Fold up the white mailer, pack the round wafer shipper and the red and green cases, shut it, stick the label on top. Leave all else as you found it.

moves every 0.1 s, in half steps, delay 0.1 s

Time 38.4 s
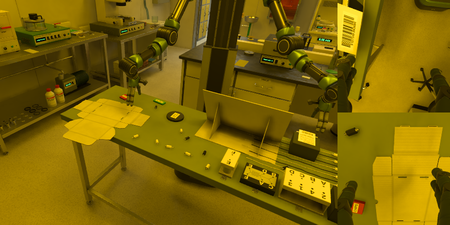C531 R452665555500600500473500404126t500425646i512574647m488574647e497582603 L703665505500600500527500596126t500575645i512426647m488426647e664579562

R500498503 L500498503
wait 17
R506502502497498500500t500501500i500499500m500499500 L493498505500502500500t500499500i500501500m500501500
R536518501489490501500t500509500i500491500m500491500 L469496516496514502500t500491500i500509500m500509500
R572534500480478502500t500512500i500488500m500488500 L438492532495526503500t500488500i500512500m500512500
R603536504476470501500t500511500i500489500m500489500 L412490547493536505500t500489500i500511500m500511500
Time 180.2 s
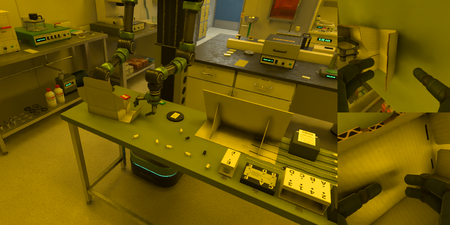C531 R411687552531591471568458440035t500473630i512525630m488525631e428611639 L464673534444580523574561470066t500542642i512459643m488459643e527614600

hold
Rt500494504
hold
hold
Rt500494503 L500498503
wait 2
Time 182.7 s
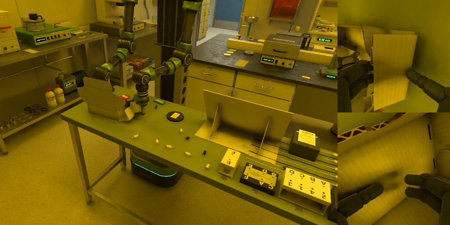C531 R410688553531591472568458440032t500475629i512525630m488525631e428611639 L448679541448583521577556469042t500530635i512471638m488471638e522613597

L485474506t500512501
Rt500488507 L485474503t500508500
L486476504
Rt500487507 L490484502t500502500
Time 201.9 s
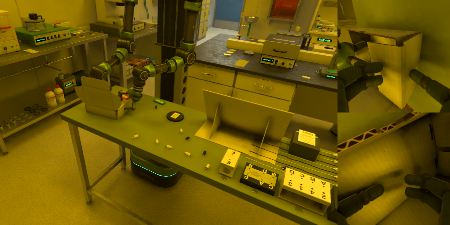C531 R405689555532590471569457441031t500477627i512525631m488524631e427611640 L431674551428569509561568460041t500534635i512475630m488477629e528614605

L487500507479492478500t500498498i500501500
L488504506477490474500i500501500
L487506503477490471500t500497498i500501500m500501500
L487508503474488471500
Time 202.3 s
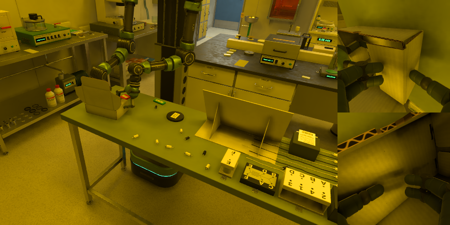C531 R405689555532590471569457441031t500477627i512525631m488524631e427611640 L430674552439579496572553455039t500533633i512476629m488477629e525614604

L489510501473488473500i500501500m500501500
L492510501472488474500
L492512501473488476500t500498498i500502500m500501500
L490522500479486472500
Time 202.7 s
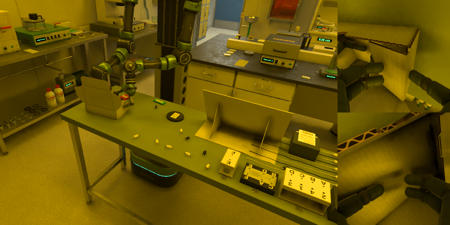C531 R405689555532590471569457441031t500477627i512525631m488524631e427611640 L429676551454586477583532454037t500532632i512477629m488478629e520613603

L491530498483486471500
Rt500477509 L491534498489490478500m500501500
L493536499496494489500t500497499i500501500m500502500
L496536499i500502500
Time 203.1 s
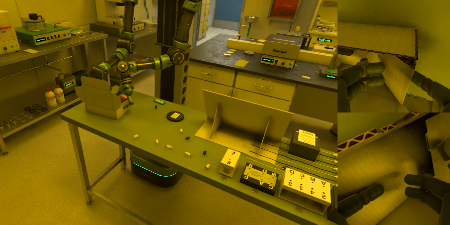C531 R405689555532590471569457441031t500477627i512525631m488524631e427611640 L428681551467589467589517458036t500532631i512478629m488479629e511612601

Rt500476509 L497534500t500495498m500502500
L497524500i500503500m500502500
L497514500503502503500t500493497i500504499m500504499
Lt500493497i500505499m500504499
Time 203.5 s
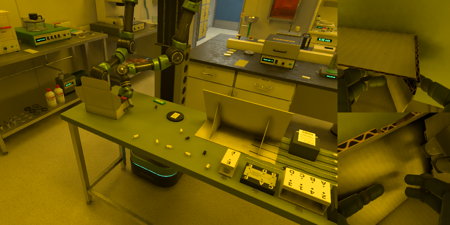C531 R405689555532590471569457441031t500477627i512525631m488524631e427611640 L428684551468589467589517458032t500531629i512480629m488482629e510611601

L498506499502502504500t500493498
L497504500502502504500t500493498i500504498m500503499
L497504500t500492498i500505498m500503499
L497504500503502503500t500492498i500505498m500504499
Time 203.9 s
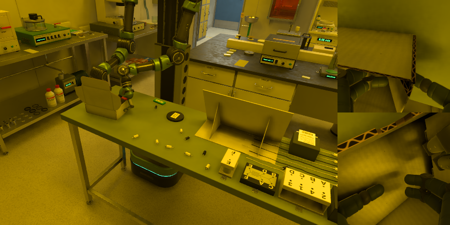C531 R405689555532590471569457441031t500477627i512525631m488524631e427611640 L429685551466588468588519457027t500528628i512483628m488486628e512612601

L497502500503502503500t500491498i500505498
L496502502503502505500t500491498i500505498m500503500
L494502501t500491498i500505498m500503500
L494502501502502504500t500490497i500506498m500504499
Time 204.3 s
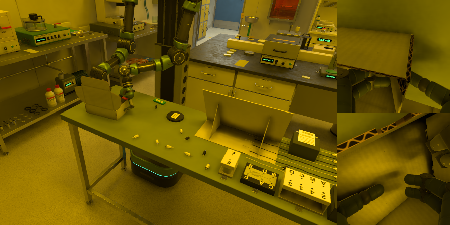C531 R405689555532590471569457441031t500477627i512525631m488524631e427611640 L429685551464588469588521457021t500526628i512487627m488489628e513612601

Lt500489497i500506498m500504499
L494500501503502503500t500489496i500507497m500504499
L494500501502502504500t500489496i500507497
Lt500488496m500504498
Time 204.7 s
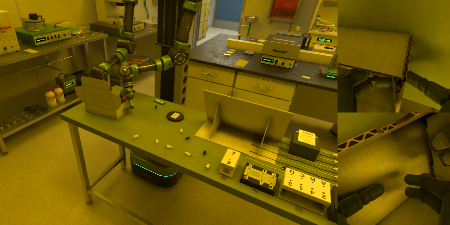C531 R405689555532590471569457441031t500477627i512525631m488524631e427611640 L430685550462588470587522456017t500524628i512489628m488492627e514612601

L493500502t500487496i500508496m500505498
Lm500506497
Lt500487495i500509495
Lm500506496
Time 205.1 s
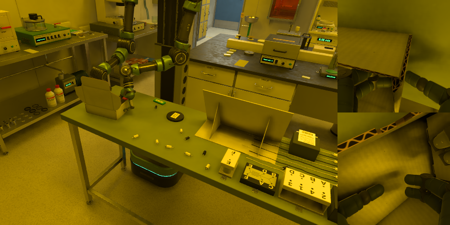C531 R405689555532590471569457441031t500477627i512525631m488524631e427611640 L430685550462587470587523456015t500524629i512490628m488493628e515612602

Lt500486494m500507495
hold
L494500501t500485494i500509494m500507494
L501500498m500508494
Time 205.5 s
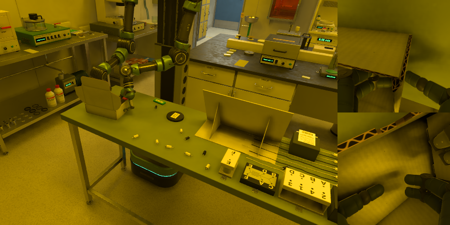C531 R405689555532590471569457441031t500477627i512525631m488524631e427611640 L430685550462587470587523456015t500523629i512490628m488493628e515612602

L504500498i500510494
L504500498m500509493
Rt500475509 Lt500485494i500512493m500512492
Li500513492
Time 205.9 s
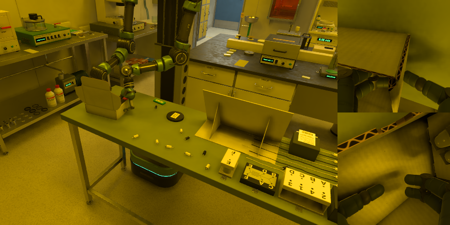C531 R405689555532590471568457441030t500477627i512525631m488524631e427611640 L430685550461587470587523456013t500521629i512490628m488492628e516612602

Lm500513491
hold
hold
hold
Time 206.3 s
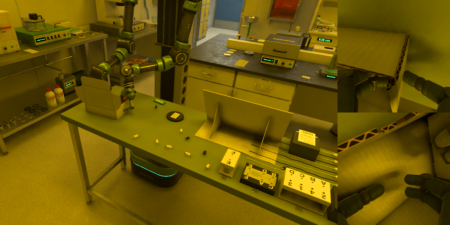C531 R405689555532590471568457441031t500477627i512525631m488524631e427611640 L431685550461587470587523456012t500520629i512490629m488493628e516612602

R506516502
R504504498 Lt500487495m500513490
R503492497t500475508
R501484498 Lt500489496i500512492
R500472500
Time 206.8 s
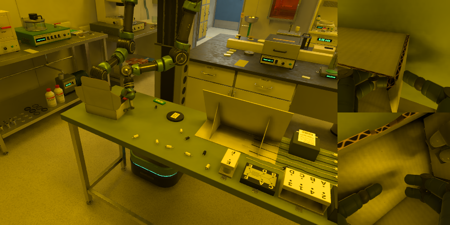C531 R406686554533590471568457441039t500469631i512525631m488524631e427611640 L431685550461587470587523456011t500520629i512491628m488493628e516613602

R502460501t500487503
R506448487496488492500t500495501
R514440470494476488500t500505497i500499500 Lt500489496m500513489
R527440463493468484500t500519495
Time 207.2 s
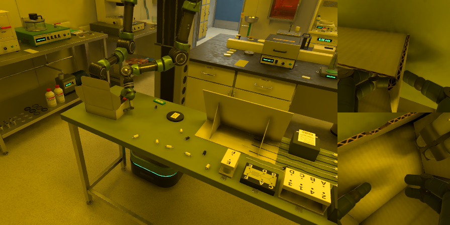C531 R406679553536589472569454444053t500454635i512525631m488524631e427611639 L430685550462587470587523456011t500520629i512491628m488493628e516613602

R539444465493464484500t500511499m500499500 Li500511493
R552452470491464482500t500509500i500496499m500496499
R563460474491464482500t500501498i500499500m500499500
R571468476491464482500t500508497
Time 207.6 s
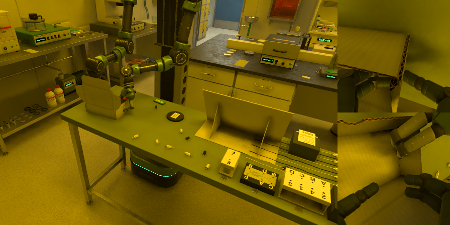C531 R412670547549584476574446460039t500467633i512524630m488524631e426610635 L430685550462587470587523456011t500520630i512491628m488493628e516613602

R574474472493464484500t500503498i500497499m500497499
R576480469493462484500t500499498i500501500m500501500 Lm500513488
R574488470491466485500t500502499m500501500
R561506475493476489500t500504500i500502501
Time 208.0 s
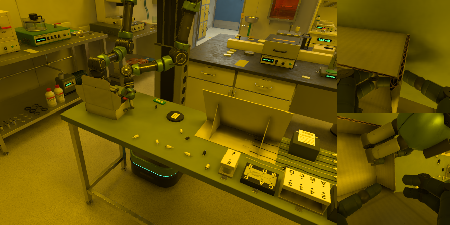C531 R427665541563576486574436482034t500471630i512522630m488522630e427608629 L430685550462587470587523456011t500520630i512491628m488493628e516613602

R545524485t500505500
R526532493
R512530502
R501528506 Lm500514487
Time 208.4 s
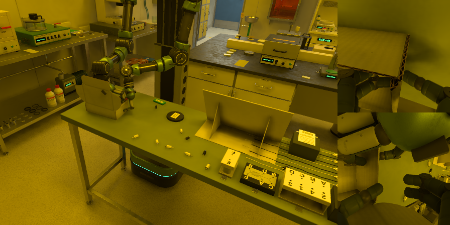C531 R434669538567574490573433489031t500475629i512523631m488523630e428607626 L430685550462587470587523456011t500521630i512491628m488493627e516613602

R497528510
R494532513
R495534516t500492504
R497530516t500488507
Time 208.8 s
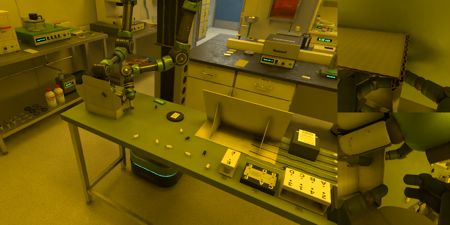C531 R433672539566574489573433490021t500485624i512523631m488523630e427607627 L431685550462587470587523456010t500520630i512493628m488494626e516612602

Rt500484509
Rt500481510
Rt500478511
Rt500475512
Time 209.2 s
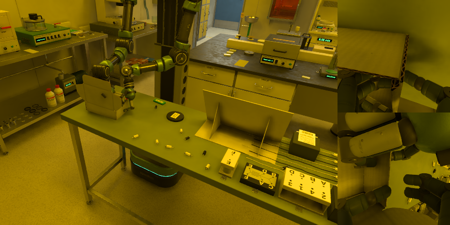C531 R433673539566574489574433490019t500488622i512523631m488523630e427607627 L431685550462587470587523456009t500520629i512494628m488495626e516612602

Rt500472512
Rt500469513
Rt500467513
Rt500466512
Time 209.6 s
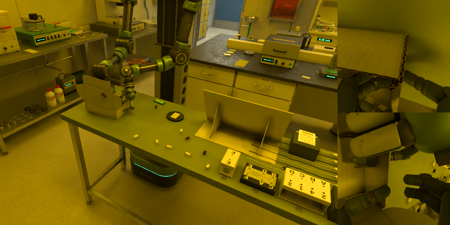C531 R433672539566574489574433490021t500486623i512523631m488523630e427607627 L431685550462587470587523456006t500520629i512496626m488497625e516612602

Rt500466511 Lt500487496i500506496m500512490
Rt500465510
Rt500465510
Rt500464510 Lm500512489
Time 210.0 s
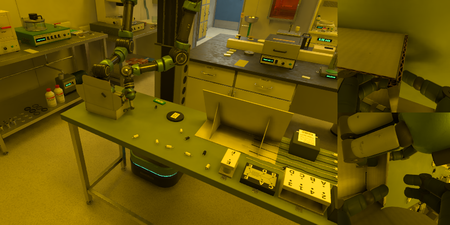C531 R433672539566575488574433491024t500483624i512523631m488523630e427607627 L431685550462587470587523456005t500519630i512497626m488497625e516612602

hold
L496498502502500501500
hold
hold
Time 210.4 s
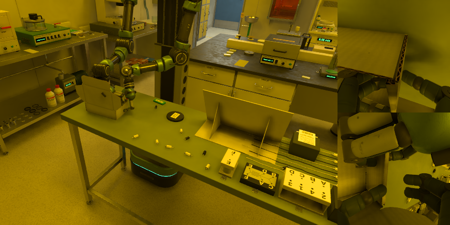C531 R433672539565575488574434490026t500481625i512523631m488523630e427607627 L431685550462588470587523456005t500518630i512496627m488496626e516612602

R504530508 L496500502t500491496i500506495m500511490
R505532509 Li500505496m500510492
R505536509 L496502502t500492497m500509493
R505538509 Lt500493498i500504497m500508494
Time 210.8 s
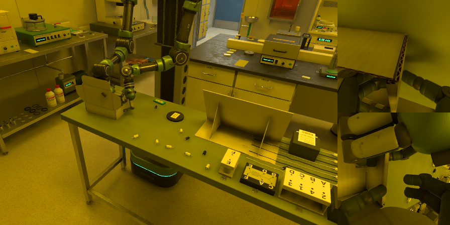C531 R433672539565575488574434490026t500481625i512523631m488523630e427607627 L431685550462588470587523456005t500519630i512496627m488496626e516612602

hold
Lt500494498i500503497
L496502502m500507494
hold
